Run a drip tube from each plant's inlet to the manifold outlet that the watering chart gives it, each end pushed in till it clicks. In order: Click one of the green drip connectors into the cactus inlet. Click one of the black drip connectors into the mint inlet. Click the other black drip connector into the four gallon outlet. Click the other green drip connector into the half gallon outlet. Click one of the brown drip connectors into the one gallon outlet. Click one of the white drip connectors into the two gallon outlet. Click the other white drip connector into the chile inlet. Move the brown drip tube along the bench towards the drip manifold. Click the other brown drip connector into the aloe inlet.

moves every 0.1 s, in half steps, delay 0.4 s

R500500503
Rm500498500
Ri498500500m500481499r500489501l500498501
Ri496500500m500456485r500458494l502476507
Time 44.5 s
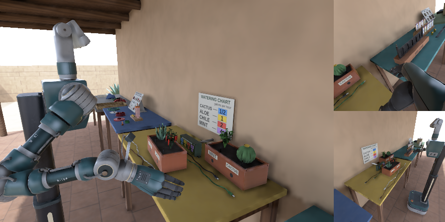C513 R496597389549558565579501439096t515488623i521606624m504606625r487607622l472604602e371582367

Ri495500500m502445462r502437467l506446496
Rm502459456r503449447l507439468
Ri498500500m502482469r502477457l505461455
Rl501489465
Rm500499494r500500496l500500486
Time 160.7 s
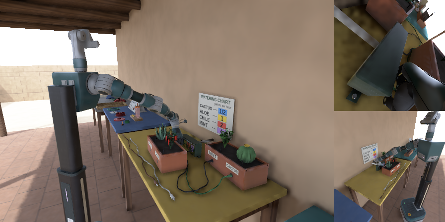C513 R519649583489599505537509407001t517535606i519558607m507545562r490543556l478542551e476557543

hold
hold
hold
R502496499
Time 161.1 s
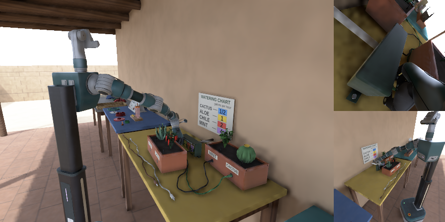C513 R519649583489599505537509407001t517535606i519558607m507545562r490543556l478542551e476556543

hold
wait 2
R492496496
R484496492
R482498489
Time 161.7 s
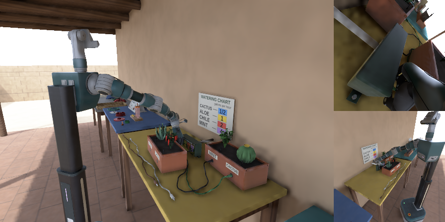C513 R519649583489599505537509407001t517535606i519558607m507545562r490543556l478542551e476556543

R486502488
R490502493
hold
R496498498
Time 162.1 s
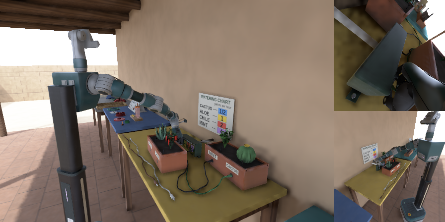C513 R518649583489599505537509407001t518535606i519558607m507545562r490543556l478542551e477556541

hold
hold
R502498499
R506498501
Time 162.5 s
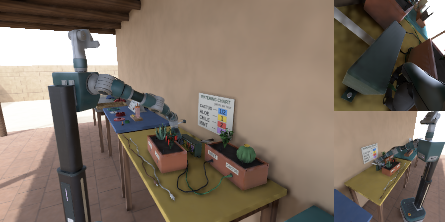C513 R516649582489599505537509407001t518535606i519558607m507545562r490543556l478542551e478556539

R508496504
R507498502
R504504499
R505510496
R503506500
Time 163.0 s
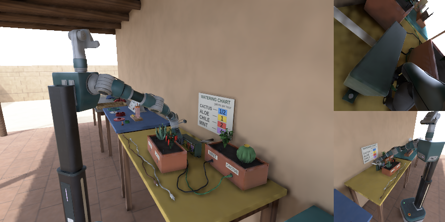C513 R518649582489599505537509407001t518535606i519558607m507545562r490543556l478542551e477556540

R499500506
R496494508t504514493
R497488510
R498484504
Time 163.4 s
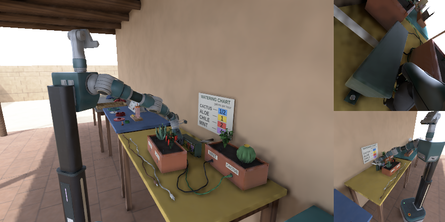C513 R518651582489599505537509407001t517535605i519558607m507545562r490543556l478542551e475557543

R496482501
R498482497
R500486493
R503492490
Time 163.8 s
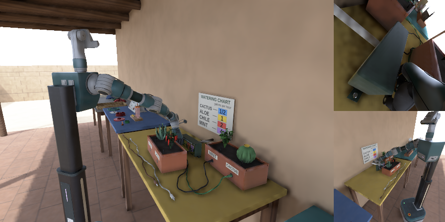C513 R518650584489599505537509407001t518535606i519558607m507545562r490543556l478542551e475557544

R503496488
R503502488
R503506488
R503510490
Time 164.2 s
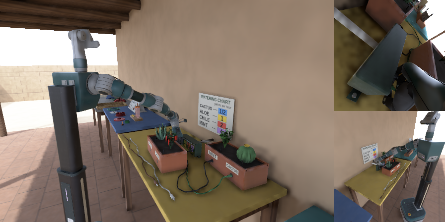C513 R518648583489599505537509407001t518535606i519557607m507545562r490543556l478542551e477556542

R501510494
R499510498
R496506501
R495502504
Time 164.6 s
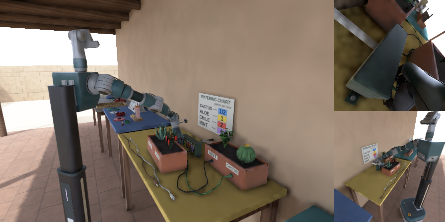C513 R519649582489599505537509408002t517535606i519557607m507545562r490543556l478542551e477556541

R495498506
R497492502
R500488497
R501488494
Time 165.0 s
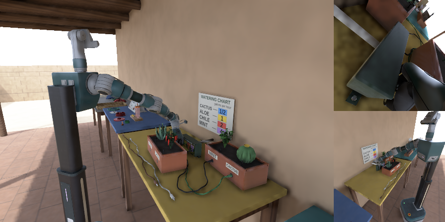C513 R519651582489599505537509407001t516535606i519557607m507545562r490543556l478542551e475558543

hold
R499496498
hold
hold
